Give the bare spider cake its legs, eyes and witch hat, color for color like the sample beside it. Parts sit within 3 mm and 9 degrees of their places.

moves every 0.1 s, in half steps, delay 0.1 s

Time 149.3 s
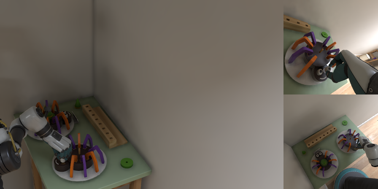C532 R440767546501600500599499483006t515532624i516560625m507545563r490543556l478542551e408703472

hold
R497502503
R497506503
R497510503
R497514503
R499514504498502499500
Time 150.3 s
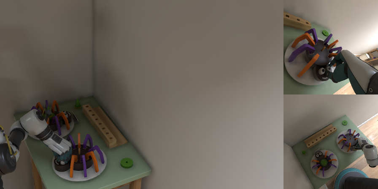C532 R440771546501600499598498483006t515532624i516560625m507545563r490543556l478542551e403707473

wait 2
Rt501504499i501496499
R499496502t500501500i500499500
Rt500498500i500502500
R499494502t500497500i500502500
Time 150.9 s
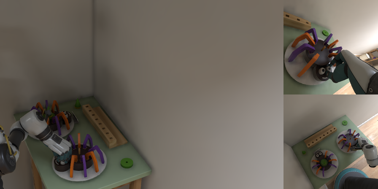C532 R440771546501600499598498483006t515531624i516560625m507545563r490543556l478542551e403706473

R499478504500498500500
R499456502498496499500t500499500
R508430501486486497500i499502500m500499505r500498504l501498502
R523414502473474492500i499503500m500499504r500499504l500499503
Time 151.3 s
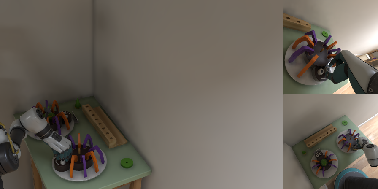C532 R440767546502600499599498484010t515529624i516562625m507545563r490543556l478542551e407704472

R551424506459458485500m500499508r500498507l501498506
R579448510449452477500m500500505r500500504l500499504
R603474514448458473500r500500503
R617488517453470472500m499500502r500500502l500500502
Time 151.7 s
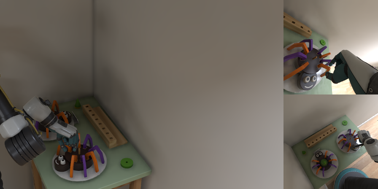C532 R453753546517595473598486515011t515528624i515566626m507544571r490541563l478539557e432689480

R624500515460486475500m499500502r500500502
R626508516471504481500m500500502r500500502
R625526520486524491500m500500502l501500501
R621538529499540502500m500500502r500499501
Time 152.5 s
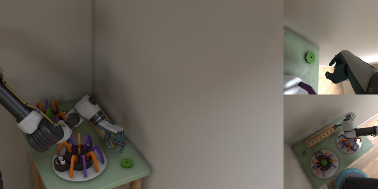C532 R498762556505588453599488489011t515528624i515566626m506543574r490540566l479539559e435705513

R549554530525530513500
R524556517514516507500
R504546506508506503500
R497532503
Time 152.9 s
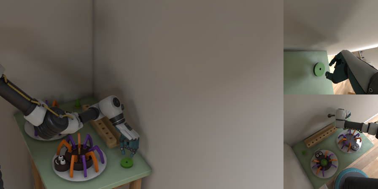C532 R507771561490593466595500470011t515528624i515566626m506543574r490540566l479539560e434707526

R495514502
hold
hold
hold
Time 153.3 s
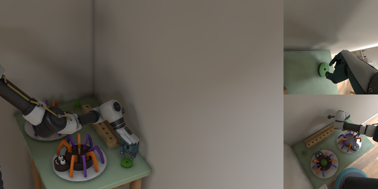C532 R507776562489594467595500470011t515528624i515566626m506543574r490540566l479539560e432709529

hold
hold
hold
R497496497
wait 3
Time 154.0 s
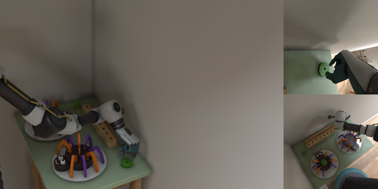C532 R507776562489594467595500470011t515528624i515566626m506543574r490540566l479539560e432709528

Rt500492500i500507500
Rt500480500i500519500
Rt500479500i500521500
Rt500485500
hold
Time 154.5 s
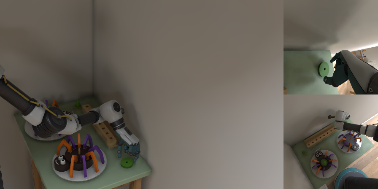C532 R507776562489594467595500470039t515510624i515585626m506543574r490540566l479539560e432709528

hold
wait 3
R496498499
R496500499
R496502499
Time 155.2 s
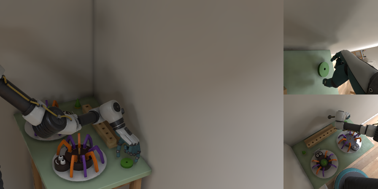C532 R507777562489594467595500470045t515506624i515588626m506543574r490540566l479539560e432709528

R496502499
R496506499
R496510501
R496514501
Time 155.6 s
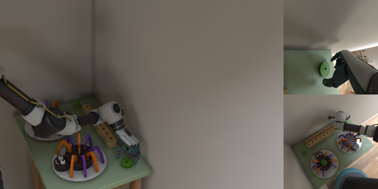C532 R506778561489594467595500470045t515506624i515588626m506543574r490540566l479539560e431709529

R496516501
R498514499
R498508499
R498502499
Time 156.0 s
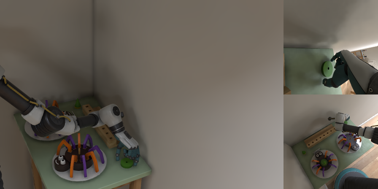C532 R506782562489594468595500470045t515506624i515588626m506543574r490540566l479539560e430710532

hold
hold
Rt500507500i500494500
R498498499i500490500
Ri500495500
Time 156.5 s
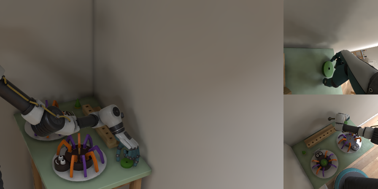C532 R506782561489594468595500470040t515509624i515585626m506543574r490540566l479539560e430710532

Rt500504500i500495500
Rt500501500i500498500
Rt501504500i501494499m500500499r500500499l500500499
Rt501509500i501490499m500500497r500500497l500500497
R496492499t501510499l501500497
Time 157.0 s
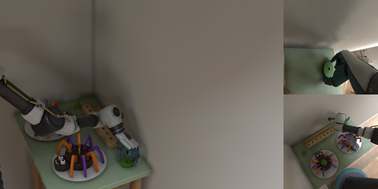C532 R507782561489594467595500470035t515512624i515580625m506543574r490540566l479539560e430710532

R496476499t500512499i500490499m500500497r500500497
R494456500499498497500m500500497r500500497l501501498
R487428502499492497500i501489499m500500497l501500498
R474410501499488497500m500500497r500500497l500500498
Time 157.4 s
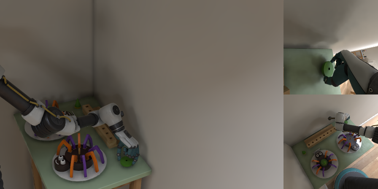C532 R506779561490594467595500470033t515513624i515579625m506543570r490540562l479540556e431710529

R456406503499480497500m500500497r500500497l500500498
R440414506499474497500
R421426506498468499500m500500497r500501497l500501498
R401438504498462499500
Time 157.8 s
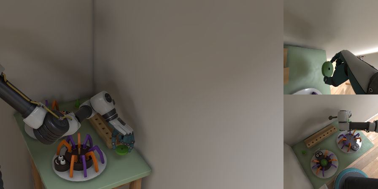C532 R497760562498594466599497485033t515513624i515579625m506544566r490540559l479540553e441697507

R382452502498458499500
R367468499497454501500m500501498r499501499l500501499
R365484496499456504500
R388500493501466504500
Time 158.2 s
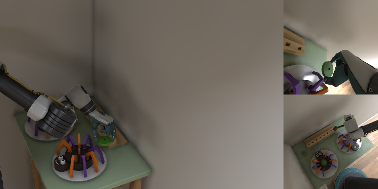C532 R478752562508593465599495510033t515513624i515579625m506544564r490541557l479541552e447681499

R413510494501476504500t501511499r500502499
R432518494501480504500
R446528497501484503500
R462532499499490502500
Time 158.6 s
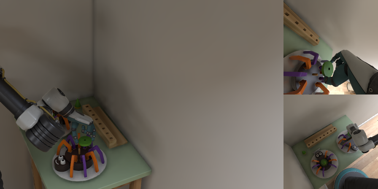C532 R460754560513594468595498530034t515513624i515579625m506545563r490543556l478542551e437692489

R478528501499496502500
R490516503
hold
R499500502
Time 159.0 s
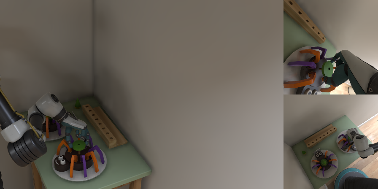C532 R455759559513594468594499535034t515513624i515579625m506545563r490543556l478542551e424703486

hold
hold
hold
hold
hold
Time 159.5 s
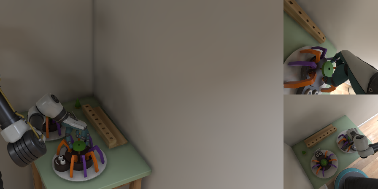C532 R455760559513594468594499534034t515513624i515579625m506545563r490543556l478542551e424703486

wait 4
R498500506
hold
hold
hold
R499500502
R501504504
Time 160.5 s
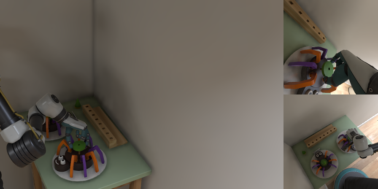C532 R455760560513594468594499534034t515513624i515579625m506545563r490543556l478542551e423704486

R501510504499500502500
R499514504
R497520503
R497524503
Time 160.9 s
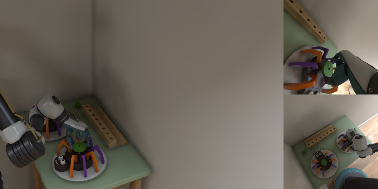C532 R455762560512594468594500534034t515513624i515579625m506545563r490543556l478542551e422705487

R499528502
R499526504
R499522504
R499514504
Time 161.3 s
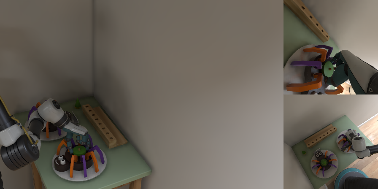C532 R455767560512594468594500534034t514513624i515578625m506545563r490543556l478542551e417710487

R497508503t503511499i501490499l500500499
hold
hold
hold
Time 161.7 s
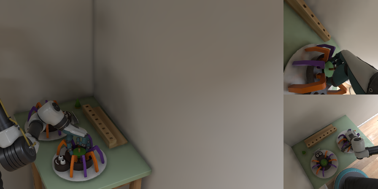C532 R455770560512594468594500534034t514513624i515578625m506545563r490543556l478542551e415711488

hold
Rt502505500i501495500
R499498502t500501500i501500500
Rt500498500i500502500
R499494502t500496500i500504500
R496478505500498500500t501495500i500507500m500499503r500499502l500499501
R497456509i500505500m500500506r500496504l501498505
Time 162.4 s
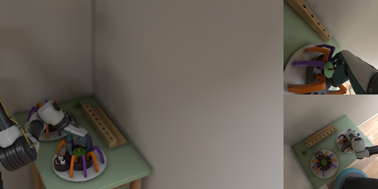C532 R455768560512594468594500535040t514509624i515583626m506544563r490543556l478541551e416710488

R494430530504494501500t501499500m500500506r500499505l501499504
R490412556508488503500m500500506r500499503l501498504
R483418589511480504500t500502500m500500505r500501504l500499504
R477436615514474507500t500501500m500499504l500499504
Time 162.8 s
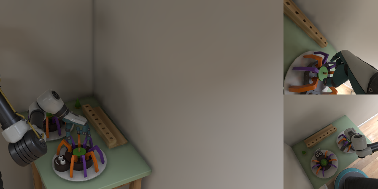C532 R454754570513596474591499542042t515508624i515585626m506544571r490541561l478539556e425706492

R476460632516472510500m500500503r500501503l500501503
R476478636517470511500r500500502l501500502
R476494638517470511500
R476504638517468512500r500499501
